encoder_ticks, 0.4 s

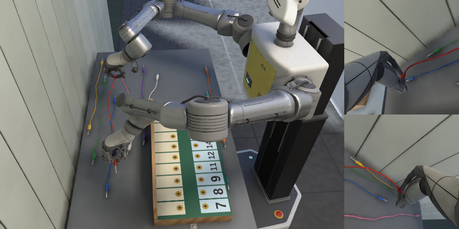R joints 76 62 -63 104 -132 94 -112, 660 -276 172, 1 -28 -96, 95 -30 10, 2, tips 18 37 122, 19 63 124, 7 48 69, -11 45 61. L joints 102 44 -106 91 -120 66 -97, 708 147 110, 8 26 -96, -99 -9 -11, 1, tips 18 -39 122, 19 -65 123, 7 -48 70, -11 -45 62. Torso joints 640. Base. Camera 657 876 1056, -15 -69 -71, -98 21 0
2918,2752,1326,3227,552,3123,768,2,18,37,122,19,63,124,7,48,69,-11,45,61,3213,2543,838,3079,678,2794,941,1,18,-39,122,19,-65,123,7,-48,70,-11,-45,62,640,0,0,2048

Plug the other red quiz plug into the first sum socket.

2932,2747,1411,3192,617,3071,846,0,18,41,121,19,59,123,7,49,68,-11,45,61,3209,2660,892,3139,688,2726,1027,0,18,-43,121,19,-62,122,7,-48,70,-11,-45,63,640,0,0,2048
